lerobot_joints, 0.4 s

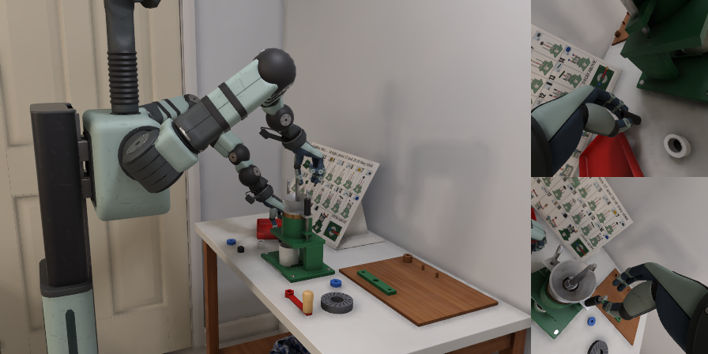R joints 130 16 65 107 62 5 -5, 514 -41 269, 0 1 -100, 100 10 0, 30, tips 13 18 104, 20 61 105, 5 60 105, -8 34 55. L joints 103 40 43 101 19 17 -60, 542 181 51, 1 0 -100, -91 41 -1, 10, tips 13 -30 104, 19 -53 105, 5 -51 105, -8 -36 47. Torso joints 710. Base. Camera -131 -1227 609, 39 89 -24, 92 -40 0
{"right_j1.pos": 129.7, "right_j2.pos": 16.4, "right_j3.pos": 64.7, "right_j4.pos": 107.4, "right_j5.pos": 62.1, "right_j6.pos": 4.7, "right_j7.pos": -5.1, "right_grip.pos": 37, "right_thumb_x.pos": 12.7, "right_thumb_y.pos": 18.3, "right_thumb_z.pos": 104.2, "right_index_x.pos": 19.7, "right_index_y.pos": 60.9, "right_index_z.pos": 105.3, "right_middle_x.pos": 5.3, "right_middle_y.pos": 60.5, "right_middle_z.pos": 105.3, "right_ring_x.pos": -8.3, "right_ring_y.pos": 33.7, "right_ring_z.pos": 55.2, "left_j1.pos": 103.5, "left_j2.pos": 40.0, "left_j3.pos": 43.2, "left_j4.pos": 101.0, "left_j5.pos": 19.0, "left_j6.pos": 17.2, "left_j7.pos": -60.2, "left_grip.pos": 12, "left_thumb_x.pos": 13.3, "left_thumb_y.pos": -29.6, "left_thumb_z.pos": 104.1, "left_index_x.pos": 19.3, "left_index_y.pos": -52.6, "left_index_z.pos": 105.2, "left_middle_x.pos": 4.5, "left_middle_y.pos": -51.2, "left_middle_z.pos": 104.6, "left_ring_x.pos": -8.2, "left_ring_y.pos": -35.7, "left_ring_z.pos": 47.0, "t1.pos": 709.5, "forward.pos": 0.0, "left.pos": 0.0, "turn_left.pos": 0.0}

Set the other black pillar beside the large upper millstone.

{"right_j1.pos": 128.4, "right_j2.pos": 16.5, "right_j3.pos": 63.8, "right_j4.pos": 108.1, "right_j5.pos": 61.3, "right_j6.pos": 6.2, "right_j7.pos": -4.6, "right_grip.pos": 37, "right_thumb_x.pos": 12.9, "right_thumb_y.pos": 17.6, "right_thumb_z.pos": 104.2, "right_index_x.pos": 19.6, "right_index_y.pos": 60.9, "right_index_z.pos": 105.3, "right_middle_x.pos": 5.3, "right_middle_y.pos": 61.1, "right_middle_z.pos": 105.1, "right_ring_x.pos": -8.3, "right_ring_y.pos": 33.7, "right_ring_z.pos": 55.1, "left_j1.pos": 102.8, "left_j2.pos": 40.0, "left_j3.pos": 43.0, "left_j4.pos": 100.8, "left_j5.pos": 18.1, "left_j6.pos": 17.5, "left_j7.pos": -60.6, "left_grip.pos": 0, "left_thumb_x.pos": 14.9, "left_thumb_y.pos": -46.9, "left_thumb_z.pos": 97.8, "left_index_x.pos": 17.8, "left_index_y.pos": -43.1, "left_index_z.pos": 102.0, "left_middle_x.pos": 4.6, "left_middle_y.pos": -44.0, "left_middle_z.pos": 101.4, "left_ring_x.pos": -8.2, "left_ring_y.pos": -35.8, "left_ring_z.pos": 46.9, "t1.pos": 709.5, "forward.pos": 0.0, "left.pos": 0.0, "turn_left.pos": 0.0}
